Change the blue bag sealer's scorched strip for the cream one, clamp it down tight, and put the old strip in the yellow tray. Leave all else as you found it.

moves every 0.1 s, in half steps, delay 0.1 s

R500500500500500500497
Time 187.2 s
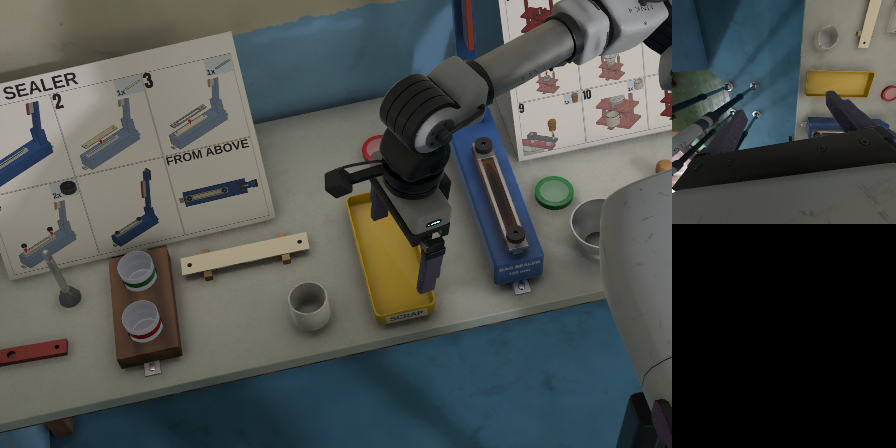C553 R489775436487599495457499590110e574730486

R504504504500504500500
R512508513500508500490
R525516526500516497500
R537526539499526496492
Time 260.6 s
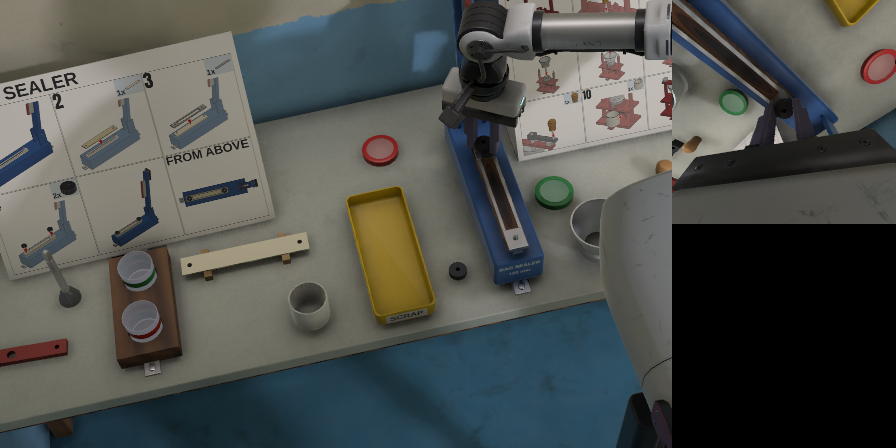C553 R520824516500600500402500520024e605754488

R500500500500388500500
R500500500501388501500
R500500500501388501500
R500500500500388500500
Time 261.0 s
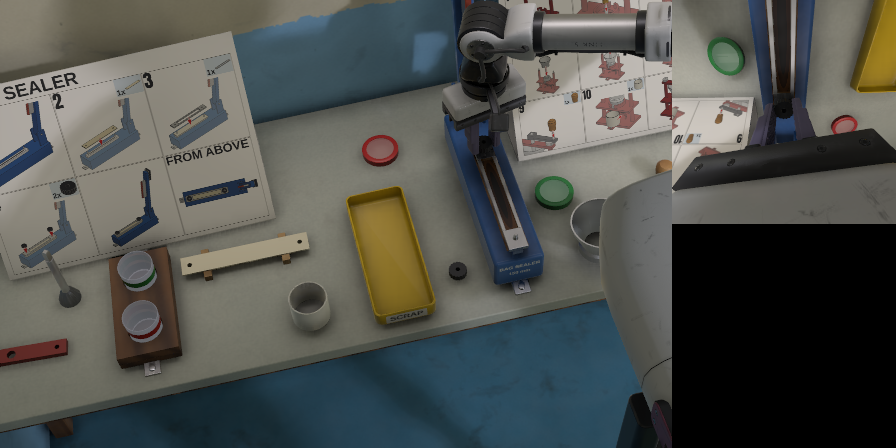C553 R520824516500600500418500443024e606755488

R500500500500394500510
R500500500500432500508
hold
R500500500500496500500
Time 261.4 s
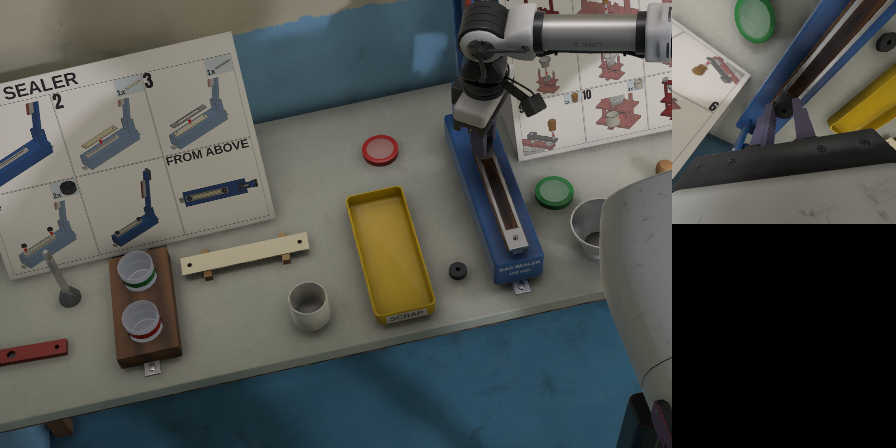C553 R520824516500600500455500411024e606755488

hold
hold
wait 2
R500500500500546500500
R500500500500592500500e500502500
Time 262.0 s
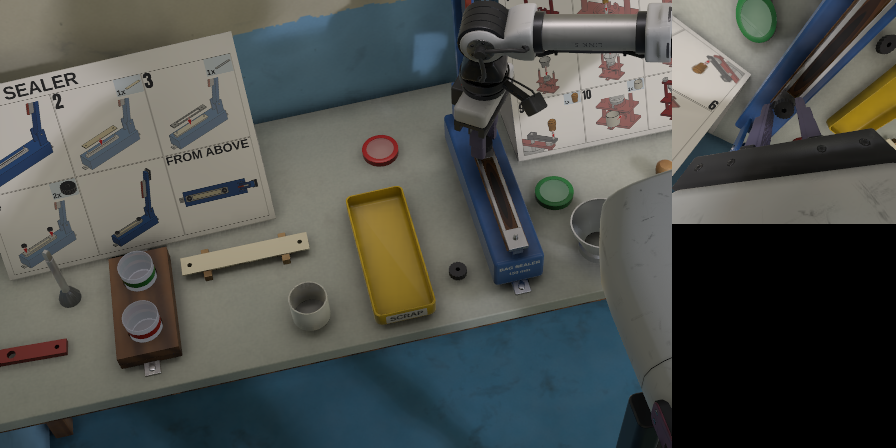C553 R520824517500600500446500416032e606755488

R500500500500614500500
R500500500500616500500
R500498500500616500500
R500500500500616500500
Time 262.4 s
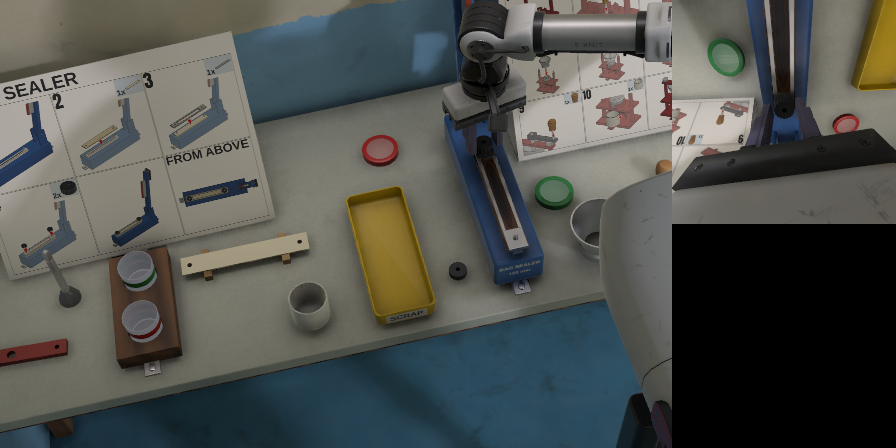C553 R520824517500600500404500473032e606755488

R500500500500616500500
R500500500499616501500
R500500500499616501500
R500500500500618500500e500498500
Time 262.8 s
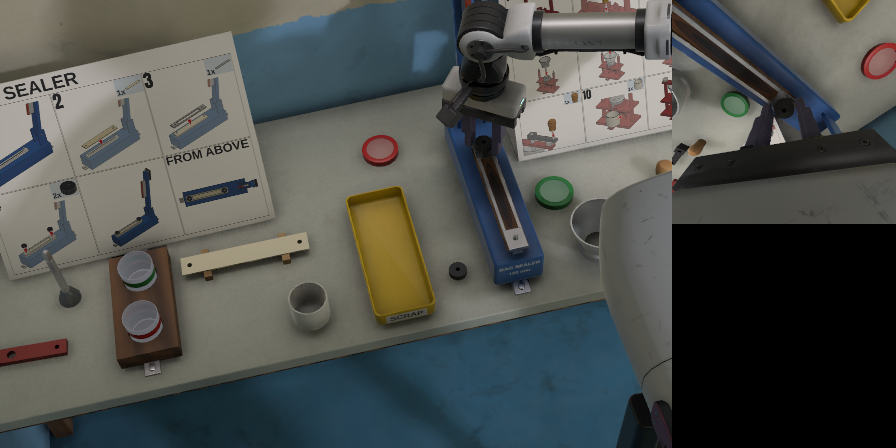C553 R520824517500600499421500561032e605753488

R500500500500616500500
R500500500500616500500
R500500500500616500500
R500500500500616500500
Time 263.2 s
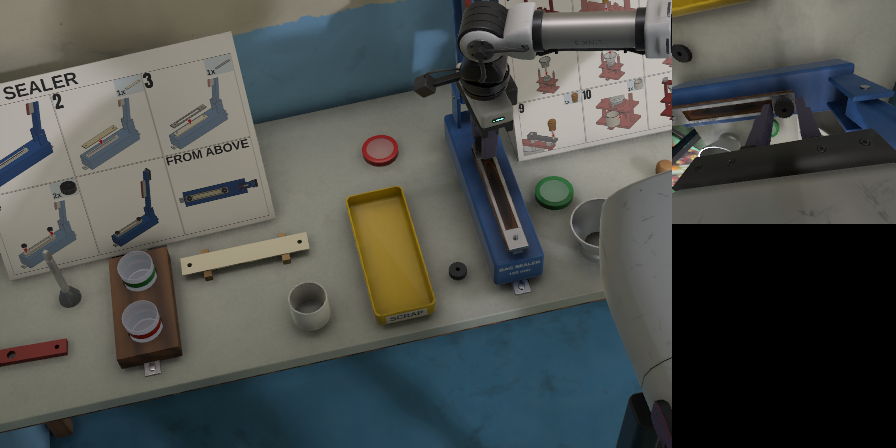C553 R520824517500600500483500598032e605752488

R500500500500616500500
R500500500500608500500
R500500500500570500500
R500500500500528500500
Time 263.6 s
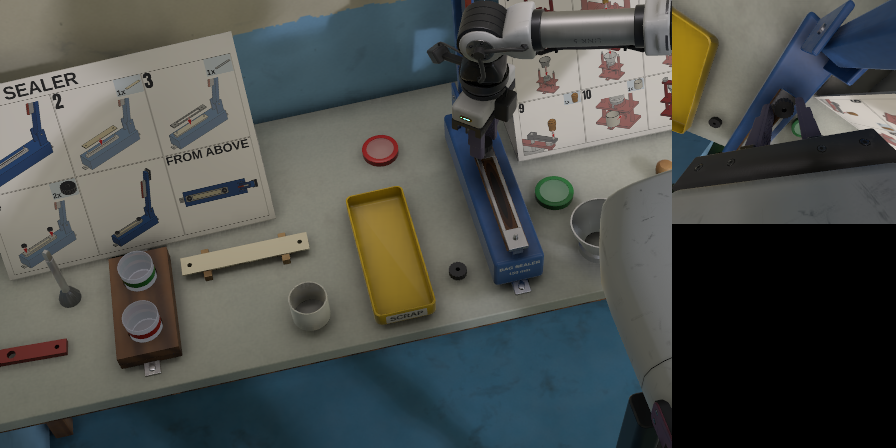C553 R520824516500600500559500580032e605750488

hold
R500500500500500500468
hold
hold
hold
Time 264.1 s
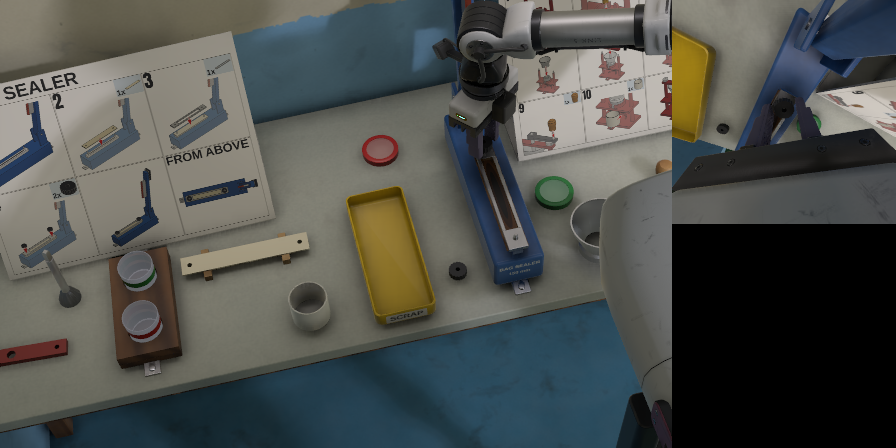C553 R520824516500600500561500579032e605750488

hold
hold
R500500500500494500500
R500498500500470500500
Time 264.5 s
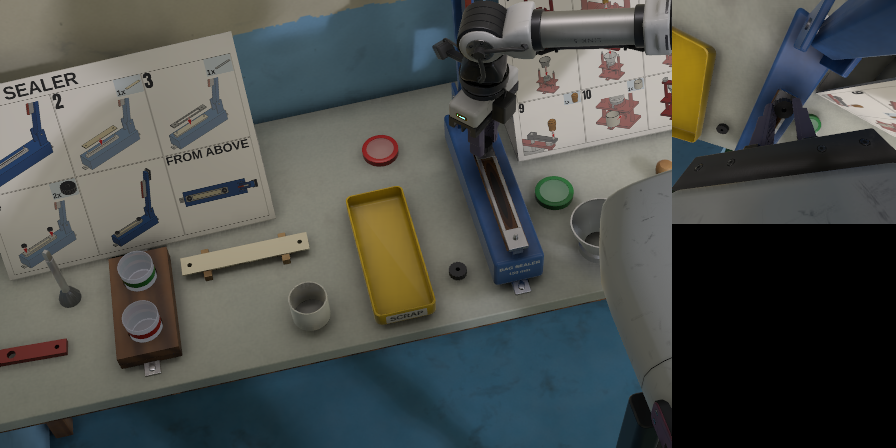C553 R520824517500600500561500579025e605750488

R500498500500442500500
R500496500500426500500
R500496500500424500500
R500498500500424500500
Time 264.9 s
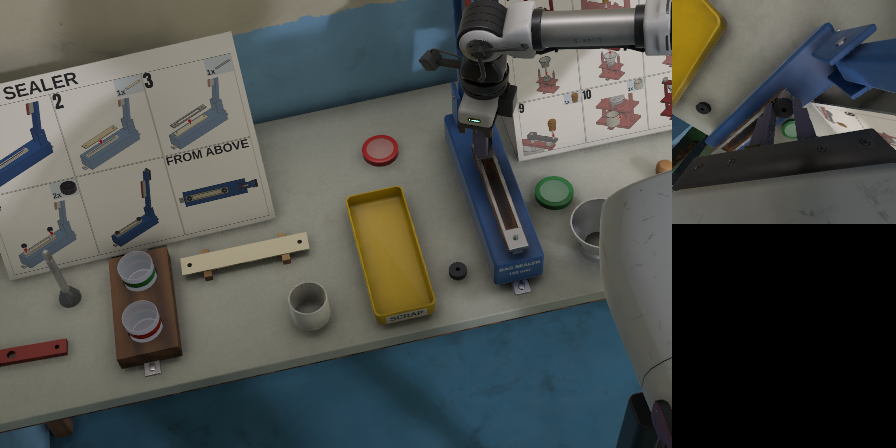C553 R520823516500600500524500597025e605750488

R500498500500430500500
R500498500500454500500
hold
hold
